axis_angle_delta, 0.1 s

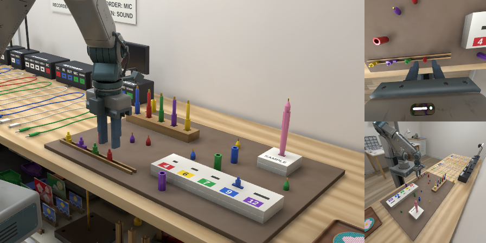R 387 -143 872, -1 -1 -100, -23 -97 1, 34. Camera -398 -722 1281, 84 41 -35, 45 -89 3

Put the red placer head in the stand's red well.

position: 0.0 0.0 -1.2; rotation: 0.50 -0.49 0.71 0.7
